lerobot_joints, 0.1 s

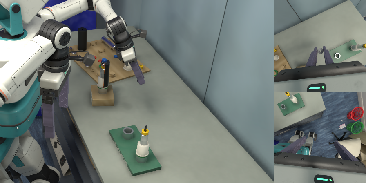R joints 142 62 -97 116 -50 113 -120, 300 -279 1152, 0 0 -100, 0 -100 0, 128. L joints 104 55 -95 120 -106 86 77, 497 248 983, 44 10 -89, 21 -98 0, 25. Torso joints 331. Base. Camera 557 -1138 1864, -4 83 -56, 99 12 10
{"right_j1.pos": 141.7, "right_j2.pos": 62.4, "right_j3.pos": -97.3, "right_j4.pos": 115.7, "right_j5.pos": -50.0, "right_j6.pos": 113.1, "right_j7.pos": -119.8, "right_grip.pos": 100, "left_j1.pos": 104.0, "left_j2.pos": 55.2, "left_j3.pos": -94.7, "left_j4.pos": 120.0, "left_j5.pos": -105.7, "left_j6.pos": 86.1, "left_j7.pos": 77.4, "left_grip.pos": 20, "t1.pos": 331.1, "forward.pos": 0.0, "left.pos": 0.0, "turn_left.pos": 0.0}

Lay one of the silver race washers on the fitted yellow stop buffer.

{"right_j1.pos": 141.7, "right_j2.pos": 62.5, "right_j3.pos": -97.3, "right_j4.pos": 115.6, "right_j5.pos": -49.9, "right_j6.pos": 113.1, "right_j7.pos": -119.9, "right_grip.pos": 100, "left_j1.pos": 103.1, "left_j2.pos": 41.6, "left_j3.pos": -93.5, "left_j4.pos": 115.3, "left_j5.pos": -105.9, "left_j6.pos": 90.8, "left_j7.pos": 90.9, "left_grip.pos": 14, "t1.pos": 331.1, "forward.pos": 0.0, "left.pos": 0.0, "turn_left.pos": 0.0}
